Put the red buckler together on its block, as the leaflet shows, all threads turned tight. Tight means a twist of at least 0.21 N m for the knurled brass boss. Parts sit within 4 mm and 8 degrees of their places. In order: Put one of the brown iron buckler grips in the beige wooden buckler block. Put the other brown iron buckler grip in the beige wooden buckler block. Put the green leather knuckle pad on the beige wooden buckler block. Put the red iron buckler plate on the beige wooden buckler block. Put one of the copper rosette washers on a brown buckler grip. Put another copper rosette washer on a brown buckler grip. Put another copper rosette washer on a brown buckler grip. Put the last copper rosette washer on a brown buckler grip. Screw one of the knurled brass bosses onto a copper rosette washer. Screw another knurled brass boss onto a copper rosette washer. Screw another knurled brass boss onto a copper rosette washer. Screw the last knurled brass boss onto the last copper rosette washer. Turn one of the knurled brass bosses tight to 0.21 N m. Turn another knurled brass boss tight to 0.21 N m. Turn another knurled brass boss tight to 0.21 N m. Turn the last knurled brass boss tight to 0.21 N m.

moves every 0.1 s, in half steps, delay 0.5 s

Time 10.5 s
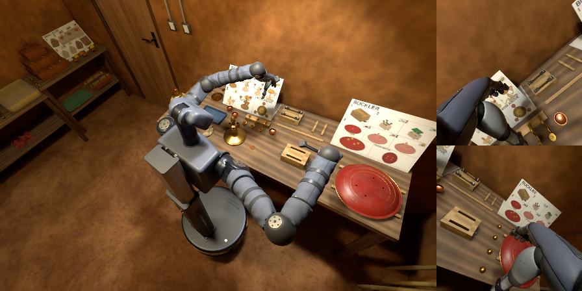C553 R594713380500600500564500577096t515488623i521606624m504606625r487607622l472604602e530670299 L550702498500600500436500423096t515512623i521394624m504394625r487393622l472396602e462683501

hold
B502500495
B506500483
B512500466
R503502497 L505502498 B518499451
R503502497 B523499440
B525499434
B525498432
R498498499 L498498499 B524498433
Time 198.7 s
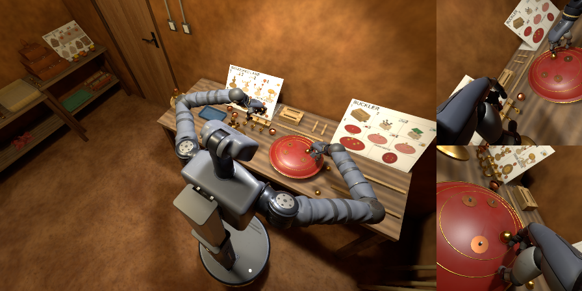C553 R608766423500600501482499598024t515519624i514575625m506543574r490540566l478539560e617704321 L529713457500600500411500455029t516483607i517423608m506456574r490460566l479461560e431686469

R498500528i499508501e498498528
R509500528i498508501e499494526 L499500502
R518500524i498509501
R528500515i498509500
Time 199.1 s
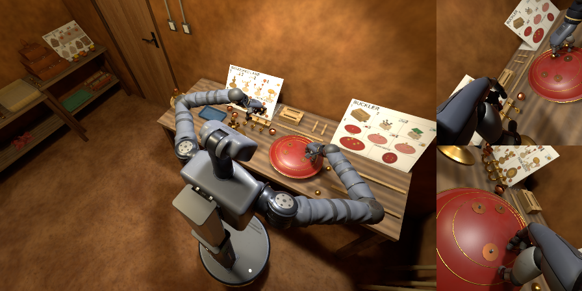C553 R602767424500600500481500598020t515519624i516567624m506543574r490540566l478539560e617705322 L528713457500600500411500455029t516483607i517423608m506456574r490460566l479461560e431686469

R532500506i498505500
R528500495
R524500487i499498500 L501500498
R517498482i500496500
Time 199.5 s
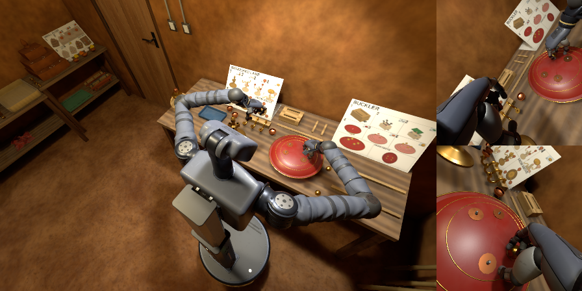C553 R600767429499600500480500598021t515520624i517569625m506543575r490540566l478539560e617705328 L528712457500600500411500455029t516483607i517423608m506456574r490460566l479461560e431686469

R513500477i500494499 L498500499
R504500473i501491499
R495500472i502490499
R490500478i502490499
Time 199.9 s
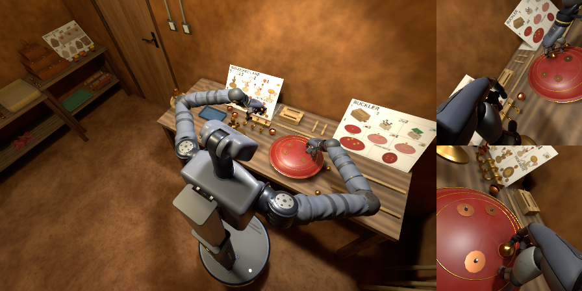C553 R606767431500600500480500598027t515520624i514581626m506543575r490540566l478539560e617705329 L528713457500600500411500455029t516483607i517423608m506456574r490460566l479461560e431686469

Ri502490500
Ri502492500
hold
Ri501499500
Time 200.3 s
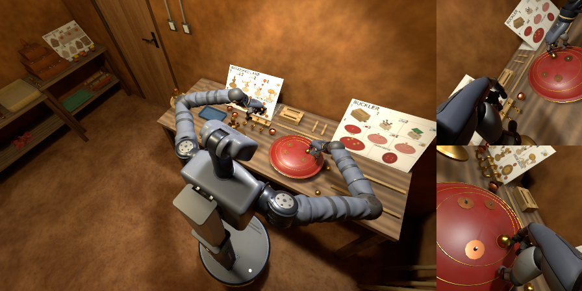C553 R609766427500600501481499598027t515519624i513581625m506543575r490540566l478539560e617704325 L528713458500600500411500455029t516483607i517423608m506456574r490460566l479461560e431686469

R499500497i501502500
R501496494i500503501
R503490493i500504501
R504480495i499504500
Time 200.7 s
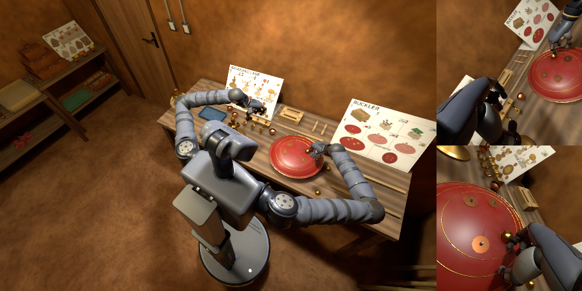C553 R608766424500600501481499598022t515519624i515570625m506543574r490540566l478539560e617704322 L528713457500600500411500455029t516483607i517423608m506456574r490460566l479461560e431686469

R508470497t500499500i499504500
R513460500500502500500
R528470506500506500500
R551496514500510500500
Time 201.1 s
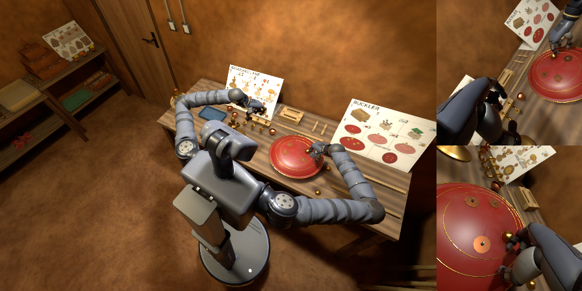C553 R608766423500600500481500598022t515520624i516570625m506543574r490540566l478539560e617704322 L528713457500600500411500455029t516483607i517423608m506456574r490460566l479461560e431686469

R570522521500514500500
R580540523500516500500e497512531 L502500501
R581546524500516500500
R580544522501518498500
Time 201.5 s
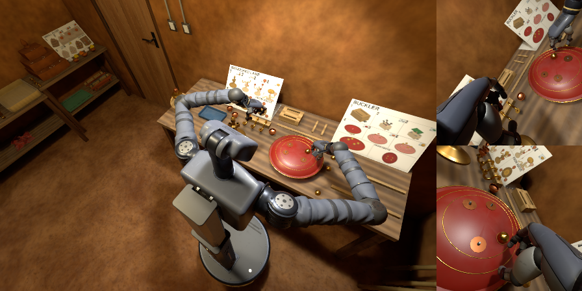C553 R610760423500600501481499598025t515519624i515575625m506543575r490540566l478539560e618702320 L528713457500600500411500455029t516483607i517423608m506456574r490460566l479461560e431686469

R574542521501516498500
R565538517499514497500
R553530513501512498500
R543522511501508498500
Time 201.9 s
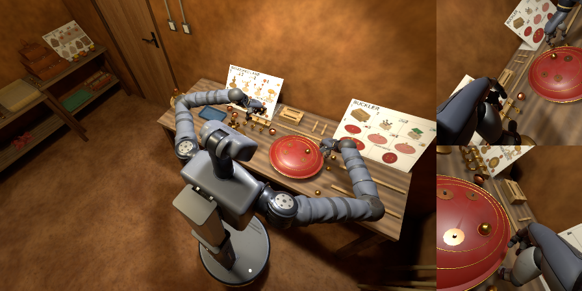C553 R623763427500600500490500600025t515519624i515575625m506543575r490540566l478539560e617703325 L528713457500600500411500455029t516483607i517423608m506456574r490460566l479461560e431686469

R527516508500506500500
R511506505
hold
hold
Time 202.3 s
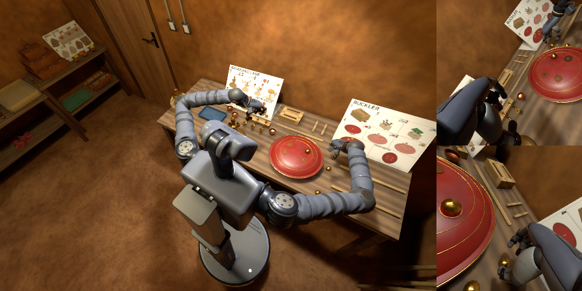C553 R639772431500600500502500600025t515519624i515575625m506543575r490540566l478539560e615708334 L528713457500600500411500455029t516483607i517423608m506456574r490460566l479461560e431686469

hold
hold
R500510500
R500520500
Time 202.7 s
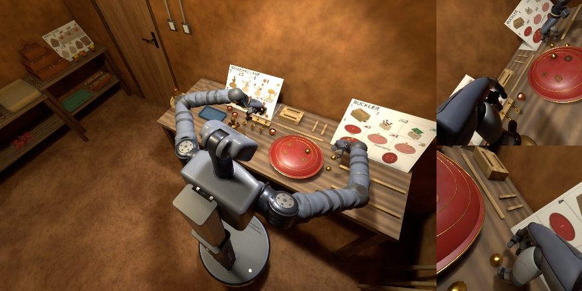C553 R646776433499600500507500600025t515519624i515575625m506543575r490540566l478539560e614710339 L528713457500600500411500455029t516483607i517423608m506456574r490460566l479461560e431686469

R500530500
R501532498
R501532498
R498528499
R498522499
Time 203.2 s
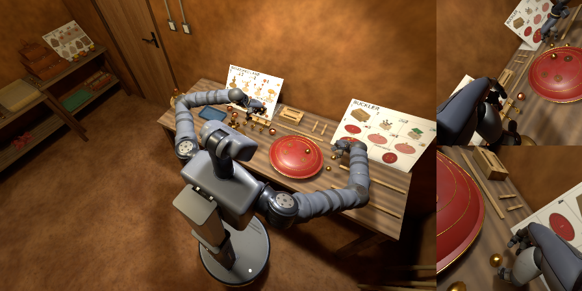C553 R646777433500600500507500600025t515519624i515575625m506543575r490540566l478539560e613711339 L528713457500600500411500455029t516483607i517423608m506456574r490460566l479461560e431686469

R500516500501500498500
hold
hold
hold
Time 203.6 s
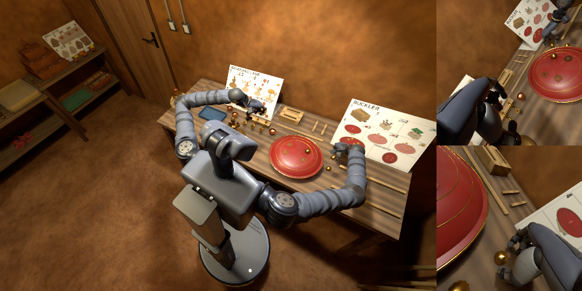C553 R646783433500600500507500600025t515519624i515575625m506543575r490540566l478539560e612714341 L528713457500600500411500455029t516483607i517423608m506456574r490460566l479461560e431686469

Rt500505500i500495500
hold
Rt500505500i500495500
Rt500504500i500494500
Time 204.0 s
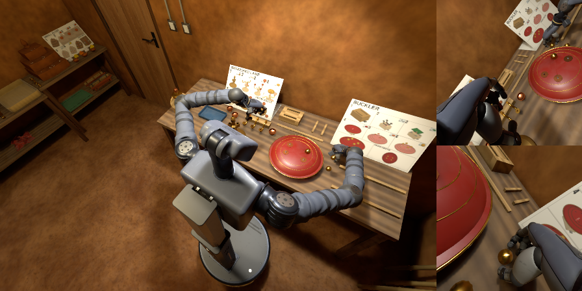C553 R646787433500600501507499600025t515519624i515575625m506543575r490540566l478539560e611716341 L528713457500600500411500455029t516483607i517423608m506456574r490460566l479461560e431686469

Rt500504500i500494500
Rt500504500i500494500
Rt500498500i500493500
Rt500501500i500496499
Rt501506499i501492498m500500498r500500499l501500499
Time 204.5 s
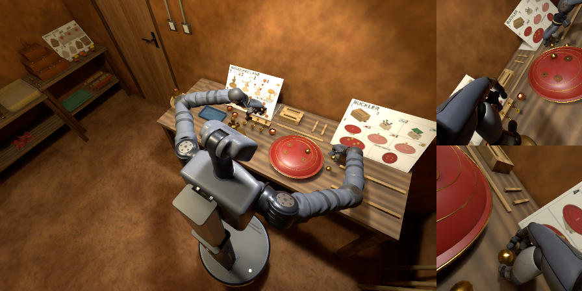C553 R646787433500600501507499600019t515523624i515572626m506543574r490540566l478539560e611716341 L528713457500600500411500455029t516483607i517423608m506456574r490460566l479461560e431686469

Rt501513497i501490497m500500497r500500497l501501497
Rt501513497i501489497
R500502500t501514497i501488497m500500497r500500497l501500497
Rt501513497i502488497m500500497r500500497l501500498
Rt501511497i502489497m500500497l500500498
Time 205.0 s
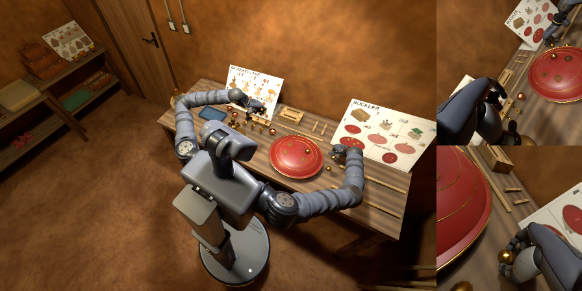C553 R646787433500600501507499600016t515524625i515567626m506543574r490540566l478539560e611716341 L528713457500600500411500455029t516483607i517423608m506456574r490460566l479461560e431686469

Rt501512497i502488497m500500497r500500497l500500498
R500498500m500500497l500500498
R500492500m500500497r500501497l500501498
R500482500t500511498i501490498m500500497l500501498e507486499
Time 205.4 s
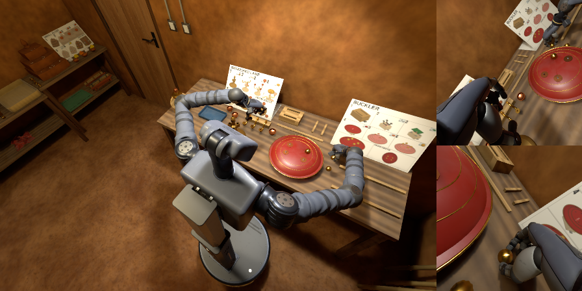C553 R646787433500600501507499600013t515526624i515566626m506543571r490540563l479540557e611716341 L528713457500600500411500455029t516483607i517423608m506456574r490460566l479461560e431686469

R500474500t500507499i501493499e510480498
R497464501500498500500t500506499i501494499m500501499r499502500l500501500
R492454503i501493498m500501501r499501501
R482442505500494500500t501508498i501492497
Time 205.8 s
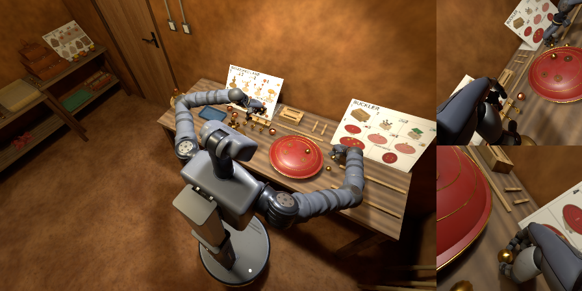C553 R646787433500600501507499600013t515526624i515566626m506543567r490540559l479539554e611716341 L528713457500600500411500455029t516483607i517423608m506456574r490460566l479461560e431686469

R470434508500490500500t501509498i501491497m500501500r500500499
R455428512500486500500t501510498i501490498m500500499r500501499l500500499
R443426513500482500500t501511497i501489497m500500498r500501498
R430432518500480500500t501513497i502488497m500500498e507468494
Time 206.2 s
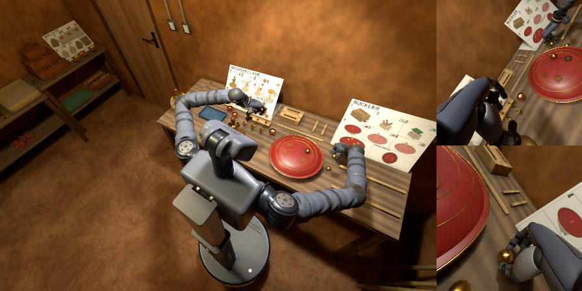C553 R646782433500600500506500600014t515526625i515567626m506544565r490541557l479541552e612713340 L528713457500600500411500455029t516483607i517423608m506456574r490460566l479461560e431686469

R420448520499480502500e504474502
R413466522499480502500l500501499e500486509
R406484523499480502500t501512497e498492514
R402494526500480500500
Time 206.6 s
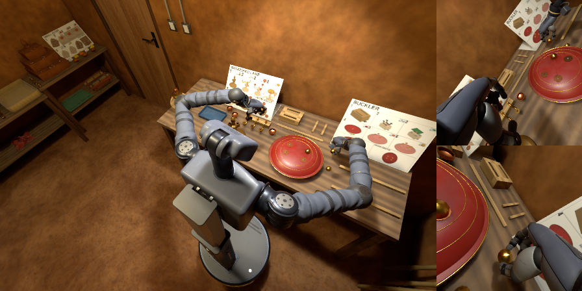C553 R640768434501600500499500600014t515526624i515567625m506545565r490542557l478541552e615707337 L528713457500600500411500455029t516483607i517423608m506456574r490460566l479461560e431686469

R402500526500480500500
R402500526499480502500
R403500524499480502500
R411498521500482500500
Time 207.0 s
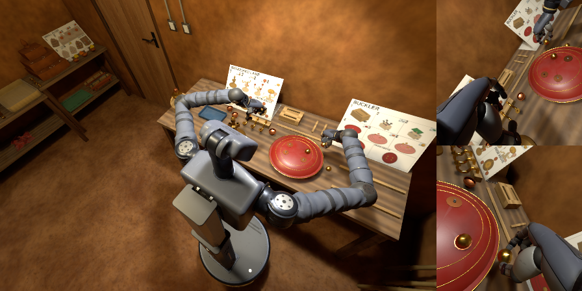C553 R623757439500600500484500599014t515527624i516566625m506545563r490543556l478542551e616702337 L528713457500600500411500455029t516483607i517423608m506456574r490460566l479461560e431686469

R421500519500484500500
R435500516502486501500e490500526
R450500512502490501500e493496521
R468498507500494500500
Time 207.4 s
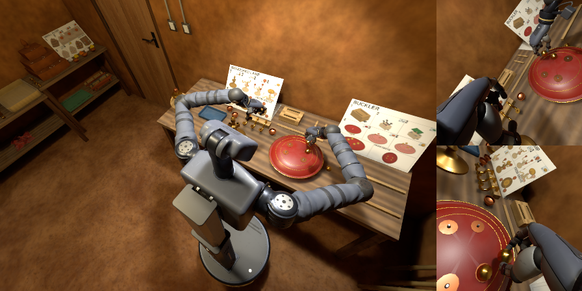C553 R604757443501600500472500596014t515527624i516566625m506545563r490543556l478542551e614702343 L528713457500600500411500455029t516483607i517423608m506456574r490460566l479461560e431686469

hold
R497498501
hold
hold
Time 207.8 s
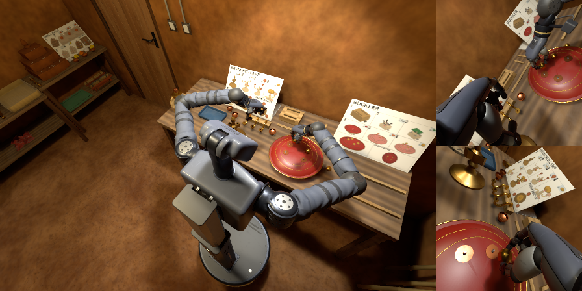C553 R585757448500600500458500591014t515527624i516566625m506545563r490543556l478542551e612703350 L528713457500600500411500455029t516483607i517423608m506456574r490460566l479461560e431686469

R503510499
R504522500
R504528500
R502524501
R500518500
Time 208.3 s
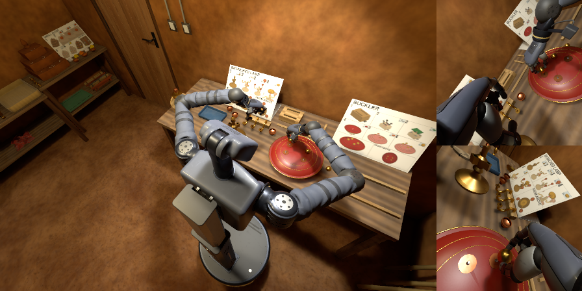C553 R580757449500600500456500590014t515527624i516566625m506545563r490543556l478542551e611702352 L528713457500600500411500455029t516483607i517423608m506456574r490460566l479461560e431686469

R498512499
R500510500
R500510500
R500512500
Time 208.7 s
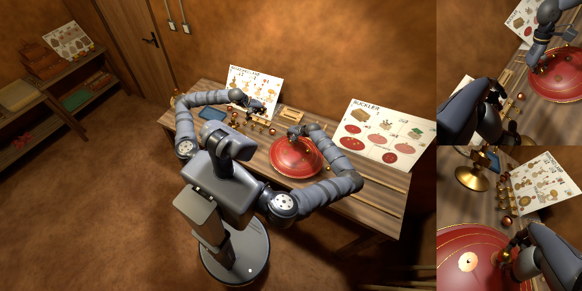C553 R581760449500600500456500590014t515527624i516566625m506545563r490543556l478542551e611704352 L528713457500600500411500455029t516483607i517423608m506456574r490460566l479461560e431686469

R500510500500498500500
hold
R500502500
hold
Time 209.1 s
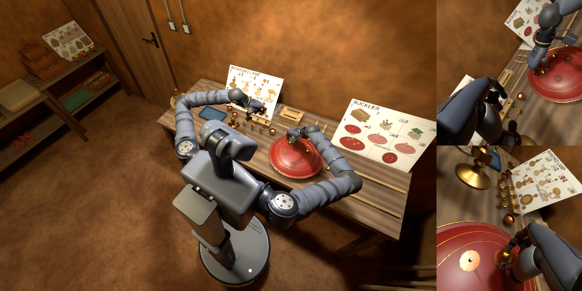C553 R581764450500600500456500590014t515527624i516566625m506545563r490543556l478542551e610706352 L528713457500600500411500455029t516483607i517423608m506456574r490460566l479461560e431686469

hold
R515502491t501509498i501491498
R529502485t500503499i500497499
R534502478t499498501i500499500
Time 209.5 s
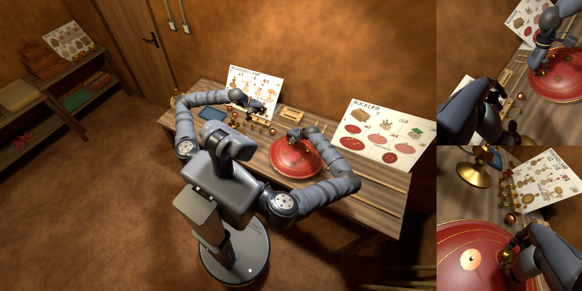C553 R581766450500600500455500589014t515527624i516566625m506545563r490543556l478542551e610707352 L528713457500600500411500455029t516483607i517423608m506456574r490460566l479461560e431686469

R529504471t499493501i500498499
R520502467t499492501i501498500
R510502469t500494500i502498499 L502498496
R499500473t500494500i502500499m500499505r500499502l501498502
R491500476m500498507r500498506l501497504e508492484 L497500501
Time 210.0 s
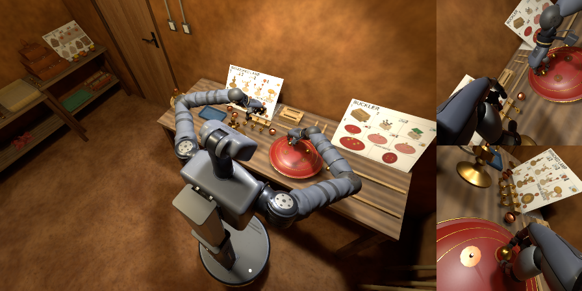C553 R583766449500600501455499589011t516531623i515570626m506545563r490543556l478542551e611707351 L528713458500600500411500455029t516483607i517423608m506456574r490460566l479461560e431686469

R482502481m500498508r500499504l500498504
R474500484i502501500m500500506r500499503l500499503
R469502490m500500502r500500502
R470502499i501505501m500501502l501500502
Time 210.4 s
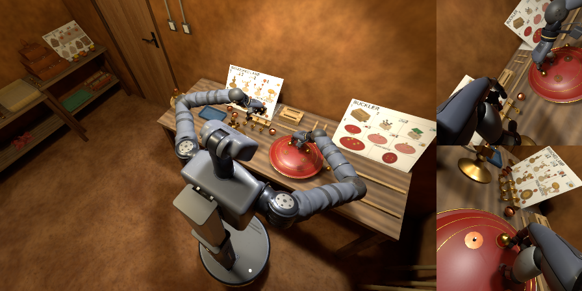C553 R588766444500600501456500590021t515523625i514574626m506545563r490543556l478542551e613707345 L528713457500600500411500455029t516483607i517423608m506456574r490460566l479461560e431686469

R471504511i501507501m500501502r500500502 L497500501
R476504518i500510502r500500502l501500502
R485504524i499513502r500500502l500500502
R496502529i498516502r500500502
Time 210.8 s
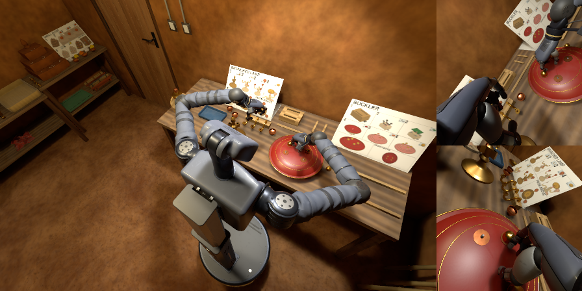C553 R587766439500600501456500590022t515519624i515571624m506542571r490541561l478540555e614706341 L528713457500600500411500455029t516483607i517423608m506456574r490460566l479461560e431686469

R506502529i498516502l500500502
R516502527i498515501r500499501
R524502520r500499501
R524500509500502500500i498500499 L504500500
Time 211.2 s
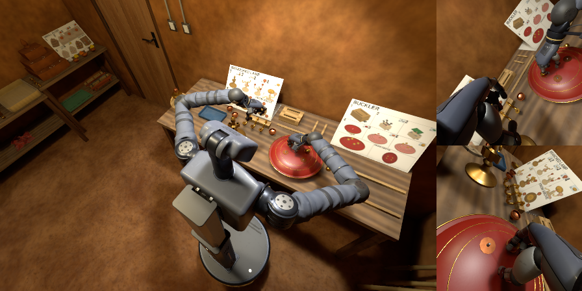C553 R581766440500600500455500589020t515519625i517565624m506544574r490541563l479539557e613707343 L528712457500600500411500455029t516483607i517423608m506456574r490460566l479461560e431686469

R522498499i499493500
R520498494i499491500
R518500489i500489500 L498500499
R515502481i501489499
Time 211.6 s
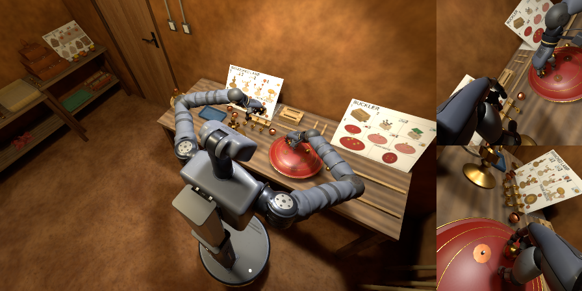C553 R581766445500600500455500589029t515519625i516583626m506544574r490541565l478539559e612707348 L527713457500600500411500455029t516483607i517423608m506456574r490460566l479461560e431686469

R507502475i501488499
R499500473i502489499
R489500475i502491499
R482500481e506492487
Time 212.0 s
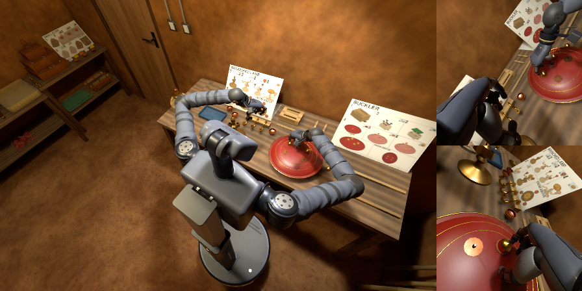C553 R586766446500600500455500590029t515519624i514583626m506544574r490540566l478539560e612708348 L528713457500600500411500455029t516483607i517423608m506456574r490460566l479461560e431686469

R477500487
R474502495i501502500
R475504502i500504501
R476504509i500506501
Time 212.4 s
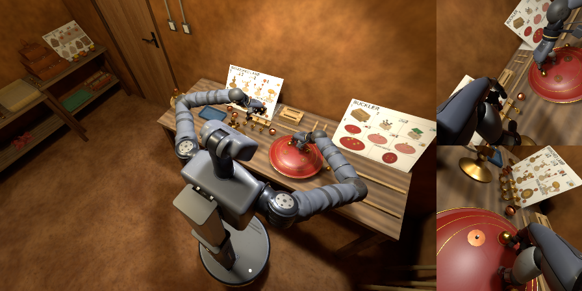C553 R588766442500600500456500590025t515519624i514573625m506544574r490540566l478539560e613708344 L528713457500600500411500455029t516483607i517423608m506456574r490460566l479461560e431686469

R479504517i500509502
R485504524i499512502
R496502529i499515502
R505502531i498517502
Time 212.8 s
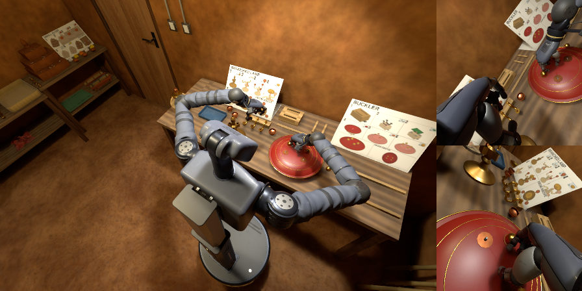C553 R585766439500600500456500590021t515519625i516566624m506544574r490540566l478539560e614706342 L528713457500600500411500455029t516483607i517423608m506456574r490460566l479461560e431686469

R518502528i497519502
R529502522i497518501 L503502503
R532502512i497506499
R527500499i498499499
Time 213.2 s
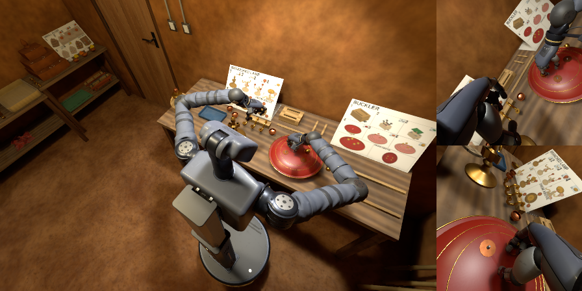C553 R580766441500600500455500590019t515519625i517563624m506544574r490540566l478539560e613707345 L528712457500600500411500455029t516483607i517423608m506456574r490460566l479461560e431686469

R520498489i499492500 L499498497
R516498485i500491500
R510500483i502489500
R506502478i502488500 L500500500
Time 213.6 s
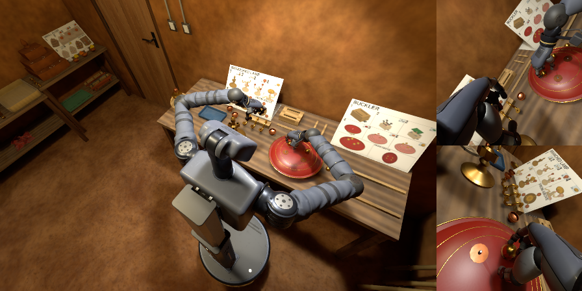C553 R582766446500600500455500589029t515519625i515583626m506544574r490540566l478539560e611708349 L528713458500600500411500455029t516483607i517423608m506456574r490460566l479461560e431686469

R498500475i502489500
R488500474i502490499
R479500479i503493499e505492489
R475502488
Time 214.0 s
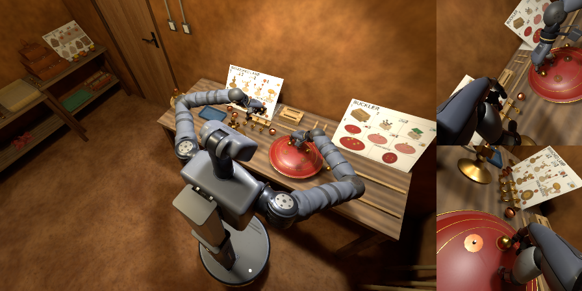C553 R587766445500600500456500590029t515519624i513583625m506544574r490540566l478539560e612708347 L528713457500600500411500455029t516483607i517423608m506456574r490460566l479461560e431686469

R472502498i501501500
R476504504i500504501
R477504511i500506501
R480502519i499509502
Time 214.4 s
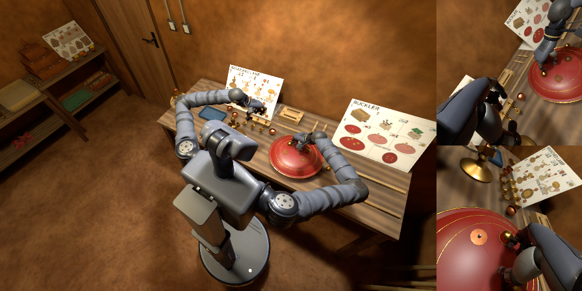C553 R588766441500600500456500590023t515519624i514571625m506544574r490540566l478539560e613707342 L528713457500600500411500455029t516483607i517423608m506456574r490460566l479461560e431686469

R488502525i499512502
R497502530i498516502
R509502528i497518502
R520502529i497521502
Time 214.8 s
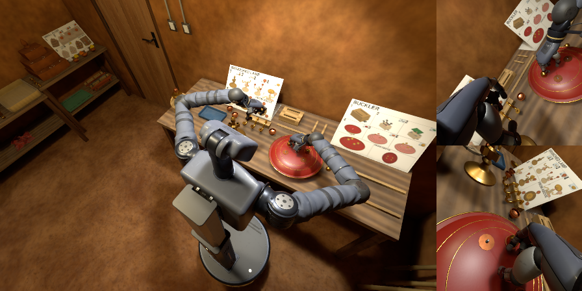C553 R583766439500600501456500590020t515519625i516565624m506544574r490540566l478539560e614707342 L528713457500600500411500455029t516483607i517423608m506456574r490460566l479461560e431686469

R533502524i497520502
R534504511i497508500
R526500496i498499500 L503500497
R518496489i499491500
